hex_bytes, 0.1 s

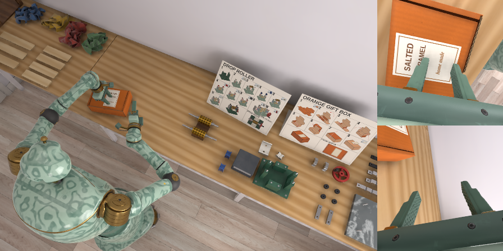R -318 1342 691, -7 19 98, 4 -98 19, 70. L -500 1420 788, 21 98 -4, -19 0 -98, 39. Base. Camera 1527, -2 92 40, 100 2 0

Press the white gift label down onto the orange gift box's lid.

8008008008008008005C277581673180C7FD7FD89D800800800
